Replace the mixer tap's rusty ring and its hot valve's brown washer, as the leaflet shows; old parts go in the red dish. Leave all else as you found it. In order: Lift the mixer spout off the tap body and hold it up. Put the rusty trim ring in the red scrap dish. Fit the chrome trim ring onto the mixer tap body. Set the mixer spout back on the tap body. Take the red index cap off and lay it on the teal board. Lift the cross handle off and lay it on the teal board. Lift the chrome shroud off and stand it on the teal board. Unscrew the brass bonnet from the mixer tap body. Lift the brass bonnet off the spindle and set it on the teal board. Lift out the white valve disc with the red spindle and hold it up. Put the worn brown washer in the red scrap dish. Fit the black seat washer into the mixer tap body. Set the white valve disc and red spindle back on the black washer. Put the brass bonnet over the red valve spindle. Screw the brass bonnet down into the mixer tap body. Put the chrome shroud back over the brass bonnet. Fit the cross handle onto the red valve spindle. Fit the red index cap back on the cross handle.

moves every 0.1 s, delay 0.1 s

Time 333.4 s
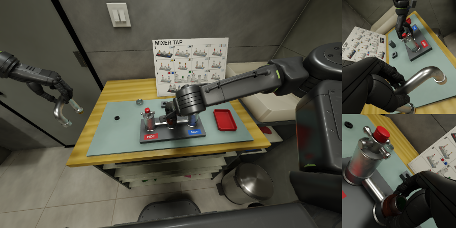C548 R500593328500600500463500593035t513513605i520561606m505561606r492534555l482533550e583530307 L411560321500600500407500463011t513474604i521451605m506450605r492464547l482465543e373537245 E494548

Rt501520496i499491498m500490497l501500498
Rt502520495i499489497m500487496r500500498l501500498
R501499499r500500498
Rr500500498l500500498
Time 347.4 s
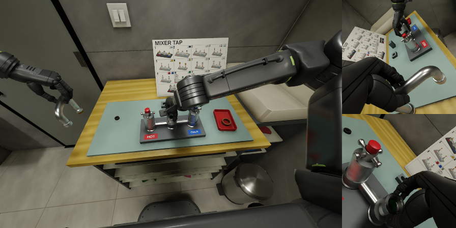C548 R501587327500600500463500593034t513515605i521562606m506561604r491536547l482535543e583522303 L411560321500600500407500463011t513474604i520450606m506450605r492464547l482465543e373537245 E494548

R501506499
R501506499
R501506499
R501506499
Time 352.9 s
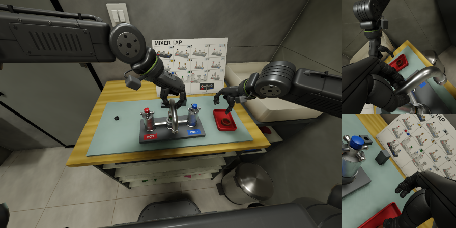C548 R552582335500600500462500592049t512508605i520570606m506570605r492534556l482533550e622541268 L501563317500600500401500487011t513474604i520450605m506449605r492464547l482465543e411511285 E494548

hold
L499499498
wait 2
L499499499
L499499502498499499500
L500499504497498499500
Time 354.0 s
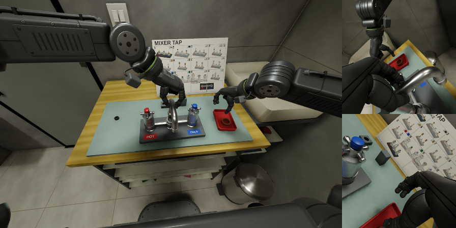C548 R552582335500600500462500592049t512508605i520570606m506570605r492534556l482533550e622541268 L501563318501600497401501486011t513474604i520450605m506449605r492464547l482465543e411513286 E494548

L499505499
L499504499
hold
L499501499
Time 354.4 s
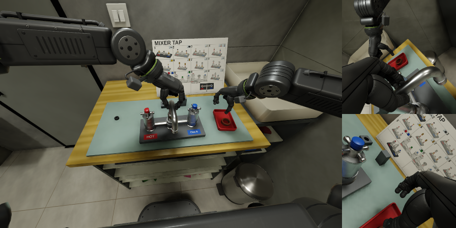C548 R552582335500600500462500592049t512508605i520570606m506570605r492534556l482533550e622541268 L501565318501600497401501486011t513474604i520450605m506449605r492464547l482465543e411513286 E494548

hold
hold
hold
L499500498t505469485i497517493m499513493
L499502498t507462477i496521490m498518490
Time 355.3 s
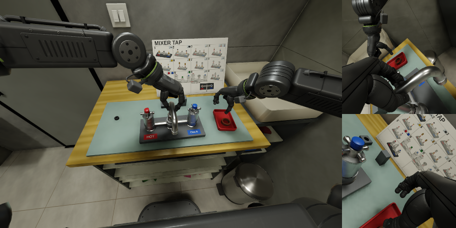C548 R552582335500600500462500592049t512508605i520570606m506570605r492534556l482533550e622541268 L501566318501600497401501486010t513473604i520451606m508450605r492464547l482465543e410514287 E494548

L499500499500499500500t500502500i498498500m498499500
L500499498t500502500i499498500m500498500
L500497497501500500500t500502500i500498500e502495498
L500495496502502501500t500504499i500493499m500495499r500501501l500501501
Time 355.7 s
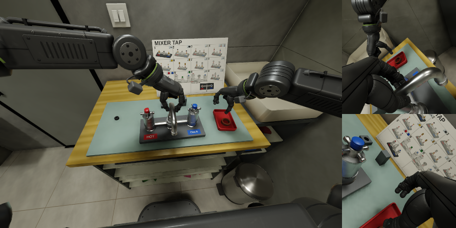C548 R552582335500600500462500592049t512508605i520570606m506570605r492534556l482533550e622541268 L501567318501600497401501485016t513477604i521448606m507447606r492464547l482465543e410514287 E494548

L500493495502503501500t500504500i499494500m499495500r500502503
L500493495502503501500t500502500i499496500m499496500r500501505l500501503
L500495496502502501500t500500501i499499500m499499500r500501504l500501503
Ll501501505
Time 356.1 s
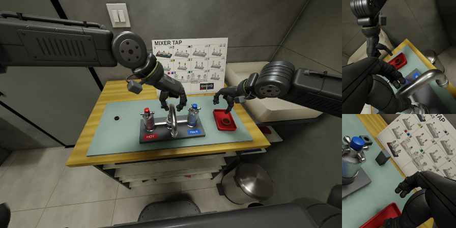C548 R552582335500600500462500592049t512508605i520570606m506570605r492534556l482533550e622541269 L501565317500600499401500487025t512480604i520442606m506442605r492466550l482466544e411512286 E494548

Lt500499500r500500502
Lt500496500i500504500m500503500r500500504l500500504
Lt500494500i500505500m500505500r500500503l500500502
Li500505500
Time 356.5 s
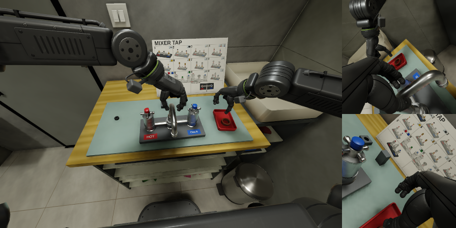C548 R552582335500600500462500592049t512508605i520570606m506570605r492534556l482533550e622541269 L501565317500600500401500488023t513479605i520443605m506443605r492466554l482467549e411512286 E494548

Lt500495500i500506500m500505500
Lt500495500i500506500m500505500
Lt500497500i500506500m500505500
Lt501492498i499504499m499503499
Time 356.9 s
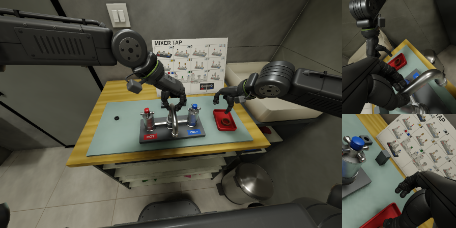C548 R552582335500600500462500592049t512508605i520570606m506570605r492534556l482533550e622541269 L501565317500600500401500488012t513474605i520449606m506449605r492466555l482467550e411512286 E494548

R499499499 Lt501490497i499504498r500500499l500500499
Lt501488496i499505498m499504498r500500498
L499500501t501489497i499506498l500500498
L499500503t500490497m500505498
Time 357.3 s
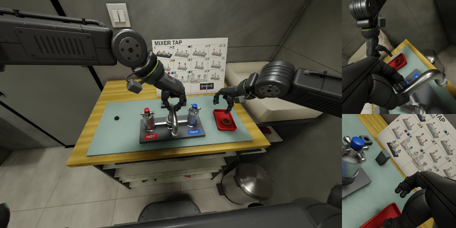C548 R552582335500600500462500592049t512508605i520570606m506570605r492534556l482533550e622541269 L501565317500600500401500488010t513472605i520450606m505450605r492466554l482467549e411512286 E494548

L498501504
R499499499 L498501505
L498503504
L499505503
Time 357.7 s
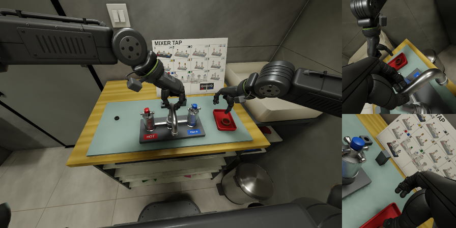C548 R552582335500600500462500592049t512508605i520570606m506570605r492534556l482533550e622541269 L501565319500600500401500488010t513472605i520451606m505450605r492466553l482467548e411512286 E494548

L499507502
L499508502
L498510502
L498510502
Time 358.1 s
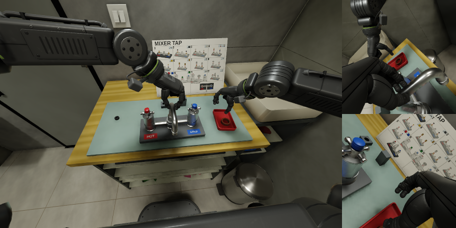C548 R552582336500600500462500592049t512508605i520570606m506570605r492534556l482533550e622541270 L501565319500600500401500488010t513473605i520451606m505450605r492466553l482467548e411513287 E494548

L498510502
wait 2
L498506502t500494499i500503499m500502499
L499503501t500499500i500501500m500501500
L499500500t500501500i500499500m500499500
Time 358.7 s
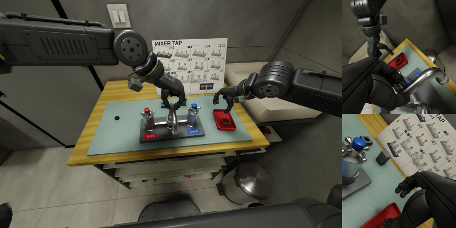C547 R552582336500600500462500592049t512508605i520570606m506570605r492534556l482533550e621541270 L501565320500600500401500488011t513474605i521450606m505450605r492466553l482467548e411513288 E494548

L499496499t499502500i499498500m500498500
L499489498t499502500i499497500m500497500
L497482498t499503500i500497500m500497500e499493495
L491478499i500495500m500497500e495494493
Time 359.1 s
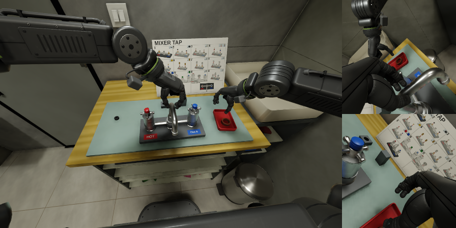C548 R552582335500600500462500592049t512508605i520570606m506570605r492534556l482533550e622541268 L501563319499600500401499488016t513476605i520448606m505448605r492466553l482467548e411513286 E494548

L485480501t500501499r500500501l500500501e491497492
L480488503i500498499m500498500r500500502e487503493
L479497504t500499500e486506495
L484502503l501500501e490506497
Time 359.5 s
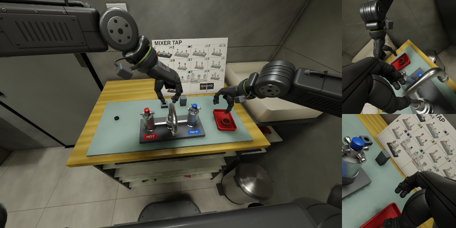C548 R552582335500600500462500592049t512508605i520570606m506570605r492534556l482533550e622541269 L497558320500600500401500488020t513477604i520444605m505445605r492466555l482467549e409511284 E494548

hold
hold
hold
hold
Lt500501500i500499501
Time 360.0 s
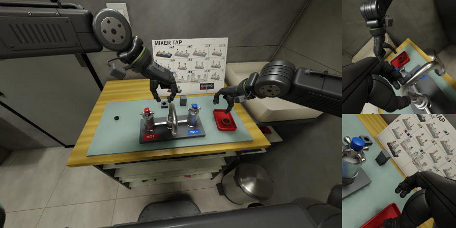C548 R552582335500600500462500592049t512508605i520570606m506570605r492534556l482533550e622541269 L494559320500600500401500488020t513477605i520444605m505444605r492466555l483467550e406513283 E494548

Lt499508501i499490502m499506497
Lt499520501i497479502m499515482
Lt500528499i496472499m499517468
Lt501526498i494477497m499511465
Lt501517497i496486497m500505478
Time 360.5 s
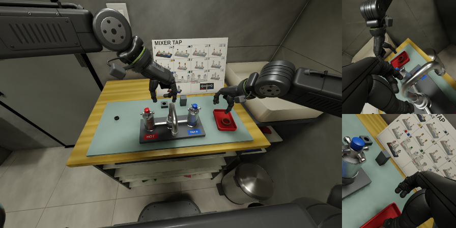C548 R552582335500600500462500592049t512508605i520570606m506570605r492534556l482533550e622541269 L494559321500600500401500488039t512494606i518425607m504459588r492466555l483467550e406513283 E494548

Lt500508498i496495498
Lm501501495
hold
L499499499500499500500t500493501i500503501
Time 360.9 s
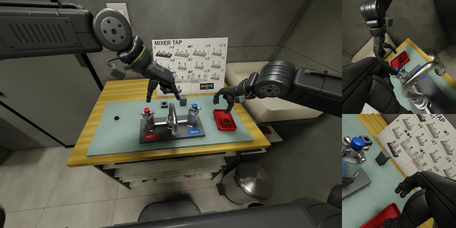C548 R552582335500600500462500592049t512508605i520570606m506570605r492534556l482533550e622541269 L494559321500600500401500488059t513510603i513413605m505464565r492466555l483467550e406513283 E494548

L497494499500495500500t500490498i500507498
L494490500500489500500t500486493i500512491
L487493501500483499500t500487487i500511489
L481499503500478499500t500489489i500510488
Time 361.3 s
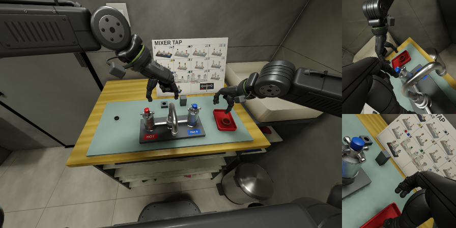C548 R552582335500600500462500592049t512508605i520570606m506570605r492534556l482533550e622541268 L493557321499600500401499484044t513500602i513422603m505463563r492466555l483467550e406511282 E494548

L477507504500476500500t501489492i501510493e489486478
L476512505500474500500t501490497i501511497
L478516504500474500500t500497499i500503498m500500499
L479518504501474500500t501489497i502510496m500500498r500500498l500500499
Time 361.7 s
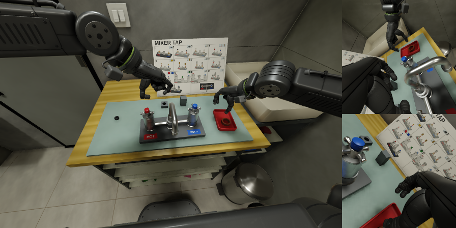C548 R552582335500600500462500592049t512508605i520570606m506570605r492534556l482533550e622541269 L487559322500600500409500459023t514486591i513436592m505463563r492466555l483467550e403507275 E494548

L480519503501474500500t500498500i500502500m500500499r499500500l500500501
L480519503500475500500t500499500m500500501r500500501e501488487
L482518502500476500500t500501500i500502501m500500501r500500501l500500501e500494493
L485517502500479500500t500501501i500499501e499499498
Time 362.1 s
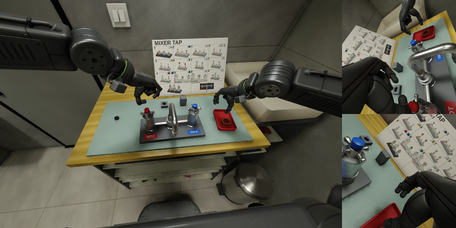C548 R552582335500600500462500592049t512508605i520570606m506570605r492534556l482533550e622541269 L481565324500600500424500435016t514481590i514441591m505464562r491466555l482467550e402502269 E494548

L490512501500486500500e500501500
Le500501501
hold
hold
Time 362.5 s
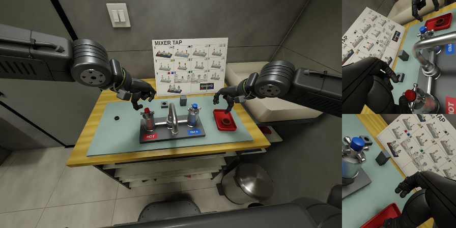C548 R552582335500600500462500592049t512508605i520570606m506570605r492534556l482533550e622541269 L477569325501600500437500422017t514481591i514440592m505463562r492466556l482467550e401502268 E494548

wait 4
L500500499
hold
hold
L500500499
hold
hold
L499512499500499501500e497510508
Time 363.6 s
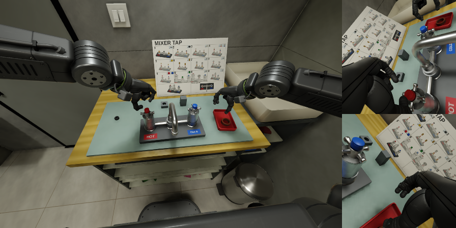C548 R552582335500600500462500592049t512508605i520570606m506570605r492534556l482533550e622541269 L477570325500600500438500422017t514481591i514440592m505463562r492466556l482467550e402502269 E494548

L498523499e493519514
L498527499501500501500e492523516
L498524499e493520514
L499514499e495513509
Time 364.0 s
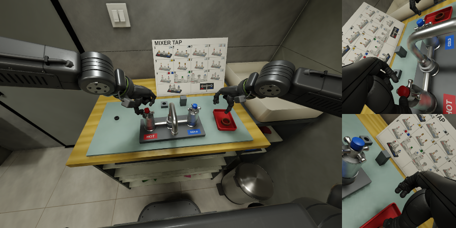C548 R552582335500600500462500592049t512508605i520570606m506570605r492534556l482533550e622541269 L477576325499600500438499421017t514481591i514440592m505463562r492466556l482467550e400506272 E494548

L499507498e498507505
hold
Lt500497500i500503500
L500500499t501495500i501505500
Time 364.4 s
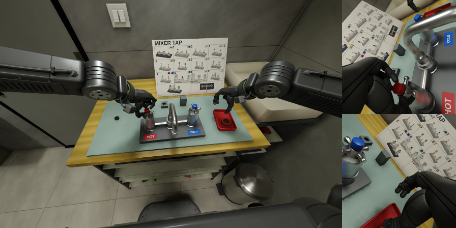C548 R552582335500600500462500592049t512508605i520570606m506570605r492534556l482533550e622541269 L477579325499600500438500422017t514481591i514440592m505463562r492466556l482467550e399510274 E494548

Li501505500
Li500505500
Lt500498500i500505500
Li500505500
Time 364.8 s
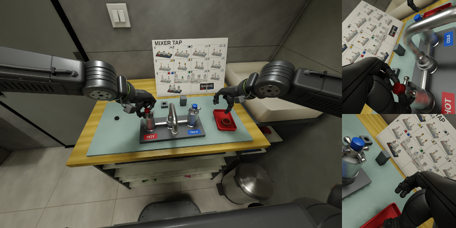C548 R552582335500600500462500592049t512508605i520570606m506570605r492534556l482533550e622541269 L477579325499600500438500422009t515477591i515446592m505464562r492466556l482467550e399510274 E494548

Li500501500
Lt500494497i501508496m500500499r500500499l500500499
Lt501485492i503515491m500500497r500500497l500500498
Lt503479487i505521485
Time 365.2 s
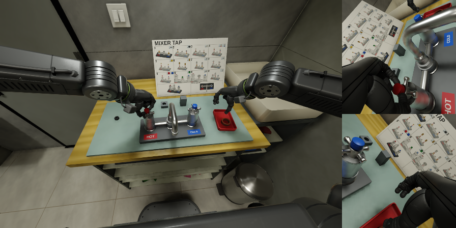C548 R552582335500600500462500592049t512508605i520570606m506570605r492534556l482533550e622541269 L477579325499600500438500422009t515477591i515447592m505464562r492466555l482467550e399510274 E494548

Lm500500497l501500498
Lt503477487i503522485m500500497r500500498l501499498
Lr500500498
Lm500500497r500500498l500500498
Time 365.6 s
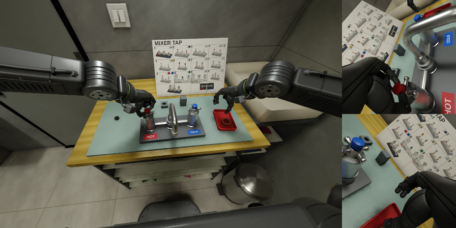C548 R552582335500600500462500592049t512508605i520570606m506570605r492534556l482533550e622541269 L477579325499600500438500422008t515476591i515447592m505463558r492466552l483467547e399510274 E494548

Lt502477486r500500498l500500498
hold
Lm500500498r500500498l500500498
L499498499
L499495499
L499491499m500499499r500499499l500499499
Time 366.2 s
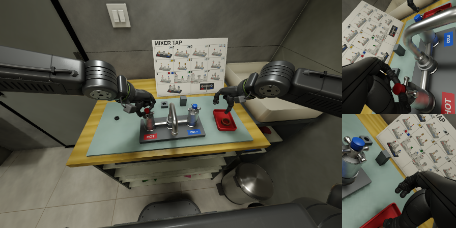C548 R552582335500600500462500592049t512508605i520570606m506570605r492534556l482533550e622541269 L477579325499600500438500422008t515476592i515447592m505463554r492467549l482467544e399510274 E494548

L500488499
L500486499
L500485498t502476484i505522484m500499499r500499499l500499499
L499490498
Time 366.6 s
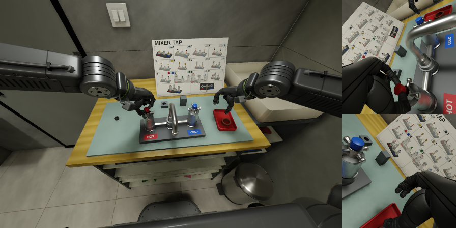C548 R552582335500600500462500592049t512508605i520570606m506570605r492534556l482533550e622541268 L477576325499600500438500422006t515475591i515449592m505463553r492466548l482466543e399509273 E494548

L499494499
hold
Lt502477485r499499499
hold
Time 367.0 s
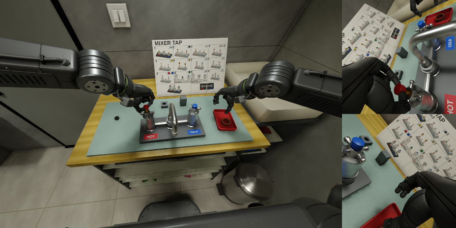C548 R552582335500600500462500592049t512508605i520570606m506570605r492534556l482533550e622541269 L477574325499600500438500422006t515474591i515449593m505462553r492465547l482465543e398508272 E494548

hold
L499492500500499500500t501481488i504520487
L499485502500498500500t501484490i504517489
L499482509500496500500t500486492i503515491
L499487517500494500500t500488493i502513492e509495504
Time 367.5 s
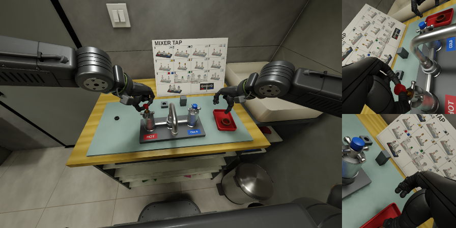C548 R552582335500600500462500592049t512508605i520570606m506570605r492534556l482533550e622541269 L477572325499600500439500421007t515475591i515449593m505462553r491464547l482465543e398508272 E494548

L499500532500491500500t500489494i502512493e515498514
L498515544500488500500t501490495i501512494e520503523
L497529551500486500500i500511494e524509530
L497539552501486500500t501491496i502510495e522519535
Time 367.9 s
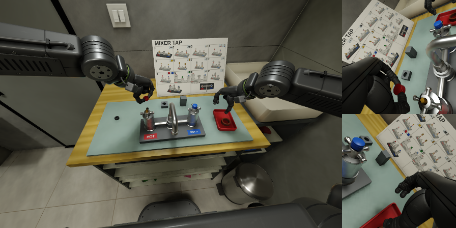C548 R552582335500600500462500592049t512508605i520570606m506570605r492534556l482533550e622541269 L476570334499600500446499416007t514475591i515449593m505462553r491464547l482465543e402507275 E494548

L497545550501485500500e520528537
L497550547501485500500e520534537
L497554543501484500500t501491497e517542536
L497556538501485500500
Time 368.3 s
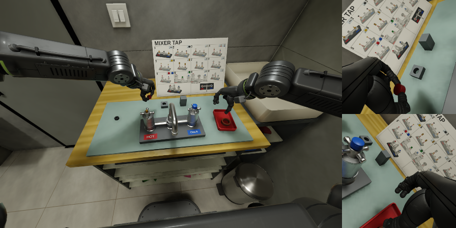C548 R552582335500600500462500592049t512508605i520570606m506570605r492534556l482533550e622541268 L476583350499600499460499408007t515475591i515449593m505462553r491464547l482465543e409514286 E494548

L498555529502486500500i502509495
L498551519502489500500
L499538509502493500500t501491496
L499525503
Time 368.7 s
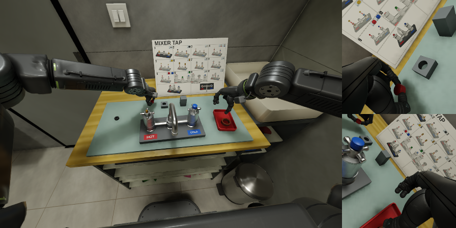C548 R552582335500600500462500592049t512508605i520570606m506570605r492534556l482533550e622541268 L475601361499600499475499403007t515475591i515450592m505462553r491464547l482465543e414527295 E494548

hold
hold
hold
hold
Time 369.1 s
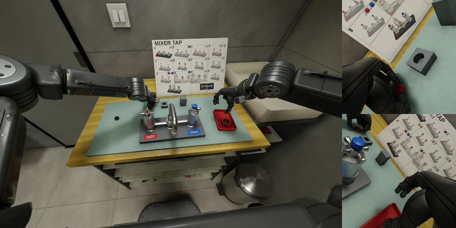C548 R552582335500600500462500592049t512508605i520570606m506570605r492534556l482533550e622541268 L475607362499600500477500403007t515475591i515450592m505462553r491464547l482465543e416531297 E494548

hold
Lt500496499i500505498
Lt500500501i500501500
Lt500501500i500499500
Lt500502500i500498500
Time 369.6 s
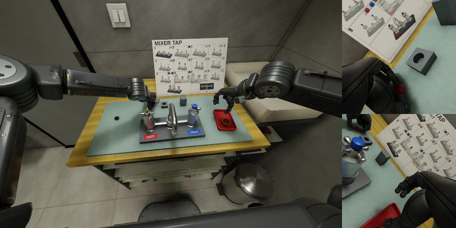C548 R552582335500600500462500592049t512508605i520570606m506570605r492534556l482533550e622541268 L475607362499600500477500403008t515476591i515450593m505462553r491464547l482465543e415531297 E494548

Lt500502499i500497499
Lt500503500i500497500
Lt499507500i499491499m500501504r500501503l500501503
Lt499504499i499493499m500500505
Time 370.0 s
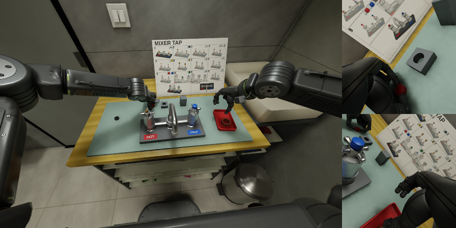C548 R552582335500600500462500592049t512508605i520570606m506570605r492534556l482533550e622541268 L475607362499600501477500403012t515478591i515446592m505462553r491464547l482465543e415531297 E494548

Lm500500505r500502506l501502505
Lm500500505r500500504l500500503
L500496499t500499500m500501504r500500502
L500489499m500501504r500500502l500500501
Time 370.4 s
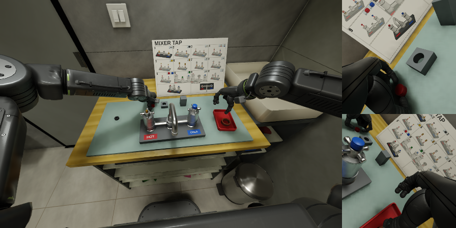C548 R552582335500600500462500592049t512508605i520570606m506570605r492534556l482533550e622541268 L475607362499600501477500403019t514483590i514440591m505462558r491466552l482467547e415531297 E494548

L500477495500502500500l500500501
L500464487500506500500e492478488
L500454478500510500500t500502500i500498500r500500502l501500501e486471481
L500448470500512500500
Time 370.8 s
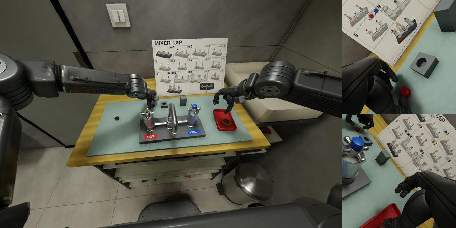C548 R552582335500600500462500592049t512508605i520570606m506570605r492534556l482533550e622541268 L475602361499600501476500403018t514482590i514439591m505463562r491466554l481466548e414528295 E494548

L501447464499513500500
L501447459499514500500l500501501
L502449456499514500500
L501451453499514500500e478480470
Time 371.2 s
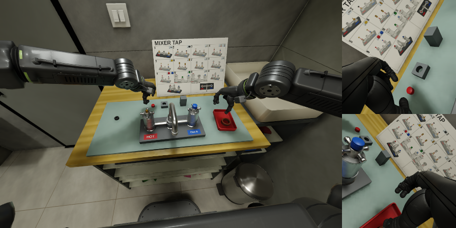C548 R552582335500600500462500592049t512508605i520570606m506570605r492534556l482533550e622541268 L476585351499600501463500407021t514484590i514438591m505463562r491466555l482467549e408518287 E494548

L501457451499514500500e479483470
L502463450499514500500e480486471
L502476453499512500500
L501492461499510500500
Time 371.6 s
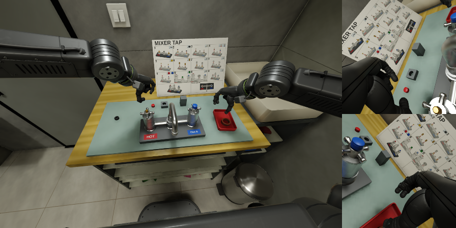C548 R552582335500600500462500592049t512508605i520570606m506570605r492534556l482533550e622541269 L476570336499600501449500414021t514484590i514437591m505463562r491466555l482467550e401512278 E494548

L500506472499508500500
L500516483499507500500
L500516491
L500511495
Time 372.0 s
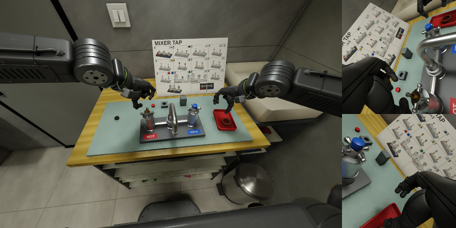C548 R552582335500600500462500592049t512508605i520570606m506570605r492534556l482533550e622541269 L477570326499600500440500420021t514484590i514437591m505463562r491466555l482467550e397512274 E494548

L500505497500501500500
hold
hold
hold
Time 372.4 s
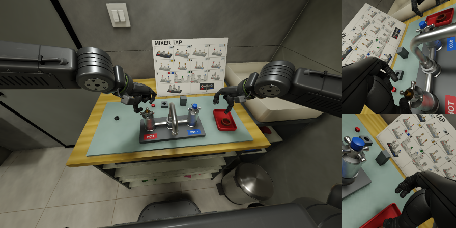C548 R552582335500600500462500592049t512508605i520570606m506570605r492534556l482533550e622541269 L477573325499600500439500421021t514484590i514437591m505463562r491466555l482467550e396514274 E494548

L499512499500499499500
L498523499500498499500
L498528498500498499500e501508507
L499524498
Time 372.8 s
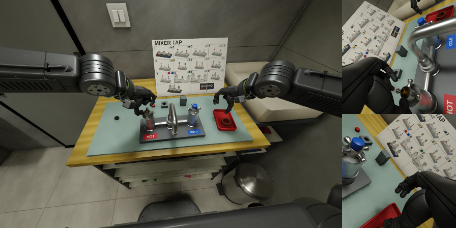C548 R552582335500600500462500592049t512508605i520570606m506570605r492534556l482533550e622541269 L477577325500600500440500420021t514484590i514437591m505463562r491466555l482467550e396515275 E494548

L499515498
hold
hold
Lt500497500i500503500
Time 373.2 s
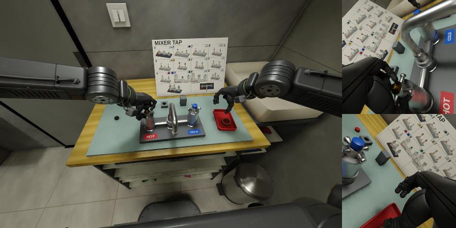C548 R552582335500600500462500592049t512508605i520570606m506570605r492534556l482533550e622541269 L476582325500600500440500420021t514484590i514437591m505463562r491466555l482467550e396516276 E494548

Lt501495500i500505500
hold
Li500505500
Lt500498500i501505500
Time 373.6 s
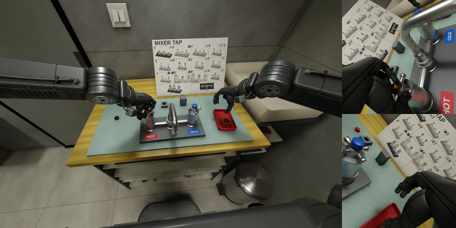C548 R552582335500600500462500592049t512508605i520570606m506570605r492534556l482533550e622541269 L476582325500600500440500420014t514480590i514442591m505463562r491466555l482467550e396516276 E494548

Li501505500
Lt500498500i501505500
Lt500497500i499500500
Lt500498499i500503499
